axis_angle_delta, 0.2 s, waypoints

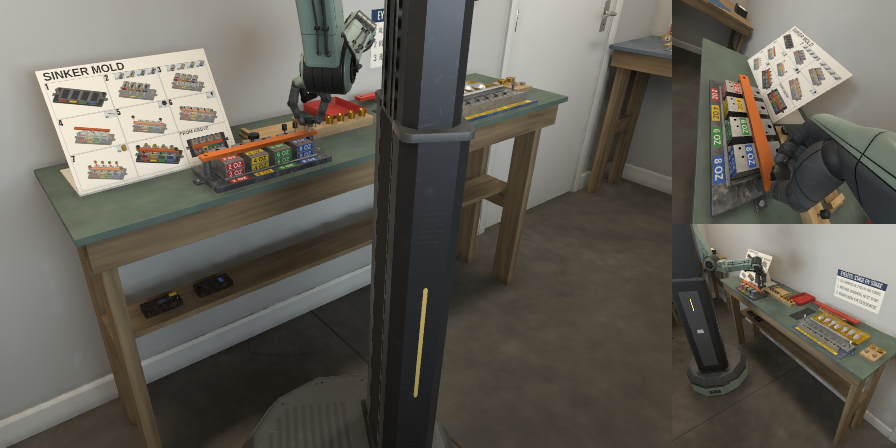R 48 -497 963, 2 0 -100, 96 -26 2, 22, tips 19 34 148, 31 77 150, 7 75 149, -13 52 67. Base. Camera 126 900 1420, -9 -87 -49, -99 11 -1

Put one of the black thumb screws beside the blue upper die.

position: 0.1 0.0 -0.2; gripper: 0.7; thumb: 0.2 2.1 -0.7; index: -0.2 -1.2 -0.4; middle: 0.0 -0.9 -0.4; ring: 0.0 0.0 0.0
